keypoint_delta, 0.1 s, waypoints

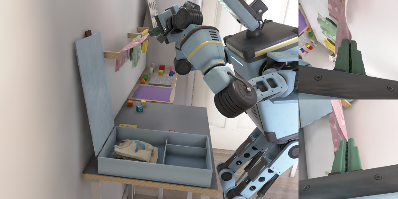R 59 146 1285, -76 33 -57, -44 -89 7, 2. L 20 152 1076, -56 34 76, -45 -89 6, 2. Base. Camera 648, 1 38 92, 100 -4 0

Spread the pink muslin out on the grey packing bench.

R500493501502500499505508498 L501494501503507500500499500 B500499500
